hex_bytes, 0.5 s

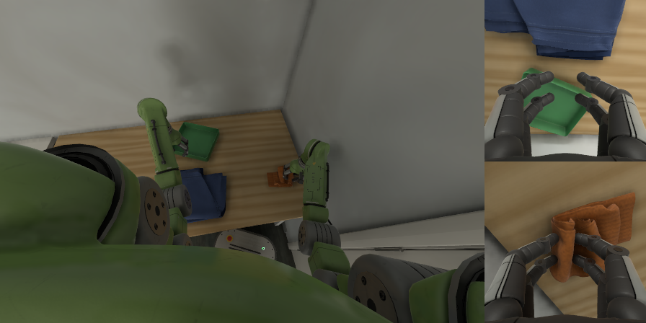R 252 766 337, -12 99 3, -97 -13 21, 19, tips 18 -16 147, 18 19 145, -18 18 146, -18 -20 146. L -295 634 398, 0 100 0, -99 -1 -16, 32, tips 18 24 147, 18 -24 146, -18 -24 146, -18 24 146. Base. Camera 791, 0 88 48, 100 0 0

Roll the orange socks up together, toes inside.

7FD8518117CA7FE7FEF4680084F8048007B98018007C280080084A7FB800800800800800800BEB800800800800800800800800800800800800800800800
